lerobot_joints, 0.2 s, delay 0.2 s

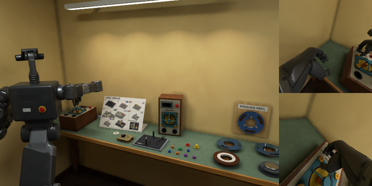R joints 84 32 -95 94 47 -75 83, 558 -126 178, 1 0 -100, 98 -21 0, 31, tips 15 24 124, 24 69 125, 6 70 125, -10 40 66, -21 39 60. L joints 5 23 -9 138 25 -79 67, 404 131 221, 25 -66 -71, -94 -35 0, 29, tips 15 -25 124, 24 -68 125, 6 -69 126, -10 -40 66, -21 -39 60. Torso joints 369. Base. Camera -1505 -610 836, 96 -7 -26, -8 -100 -2
{"right_j1.pos": 84.1, "right_j2.pos": 31.7, "right_j3.pos": -95.3, "right_j4.pos": 94.4, "right_j5.pos": 46.7, "right_j6.pos": -74.5, "right_j7.pos": 83.4, "right_grip.pos": 32, "right_thumb_x.pos": 15.1, "right_thumb_y.pos": 23.5, "right_thumb_z.pos": 124.2, "right_index_x.pos": 23.5, "right_index_y.pos": 69.5, "right_index_z.pos": 125.2, "right_middle_x.pos": 6.4, "right_middle_y.pos": 69.6, "right_middle_z.pos": 125.0, "right_ring_x.pos": -9.6, "right_ring_y.pos": 40.1, "right_ring_z.pos": 66.0, "right_little_x.pos": -21.3, "right_little_y.pos": 39.1, "right_little_z.pos": 59.8, "left_j1.pos": 5.0, "left_j2.pos": 23.4, "left_j3.pos": -9.4, "left_j4.pos": 138.3, "left_j5.pos": 25.3, "left_j6.pos": -78.9, "left_j7.pos": 66.7, "left_grip.pos": 30, "left_thumb_x.pos": 15.2, "left_thumb_y.pos": -24.7, "left_thumb_z.pos": 124.2, "left_index_x.pos": 23.6, "left_index_y.pos": -68.3, "left_index_z.pos": 124.9, "left_middle_x.pos": 6.1, "left_middle_y.pos": -69.2, "left_middle_z.pos": 125.8, "left_ring_x.pos": -9.8, "left_ring_y.pos": -40.1, "left_ring_z.pos": 66.1, "left_little_x.pos": -21.1, "left_little_y.pos": -38.6, "left_little_z.pos": 60.0, "t1.pos": 369.0, "forward.pos": 0.0, "left.pos": 0.0, "turn_left.pos": 0.0}

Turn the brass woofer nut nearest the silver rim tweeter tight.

{"right_j1.pos": 82.5, "right_j2.pos": 33.9, "right_j3.pos": -96.1, "right_j4.pos": 94.3, "right_j5.pos": 46.4, "right_j6.pos": -66.7, "right_j7.pos": 75.1, "right_grip.pos": 27, "right_thumb_x.pos": 15.2, "right_thumb_y.pos": 28.2, "right_thumb_z.pos": 124.2, "right_index_x.pos": 23.5, "right_index_y.pos": 67.2, "right_index_z.pos": 125.2, "right_middle_x.pos": 6.4, "right_middle_y.pos": 67.2, "right_middle_z.pos": 125.0, "right_ring_x.pos": -10.6, "right_ring_y.pos": 40.1, "right_ring_z.pos": 65.9, "right_little_x.pos": -21.1, "right_little_y.pos": 39.2, "right_little_z.pos": 59.3, "left_j1.pos": 5.0, "left_j2.pos": 23.4, "left_j3.pos": -9.4, "left_j4.pos": 138.3, "left_j5.pos": 25.3, "left_j6.pos": -78.9, "left_j7.pos": 66.7, "left_grip.pos": 30, "left_thumb_x.pos": 15.2, "left_thumb_y.pos": -24.1, "left_thumb_z.pos": 124.2, "left_index_x.pos": 23.7, "left_index_y.pos": -68.4, "left_index_z.pos": 124.9, "left_middle_x.pos": 6.1, "left_middle_y.pos": -69.2, "left_middle_z.pos": 125.8, "left_ring_x.pos": -9.8, "left_ring_y.pos": -40.2, "left_ring_z.pos": 65.5, "left_little_x.pos": -20.8, "left_little_y.pos": -38.6, "left_little_z.pos": 60.0, "t1.pos": 369.0, "forward.pos": 0.0, "left.pos": 0.0, "turn_left.pos": 0.0}
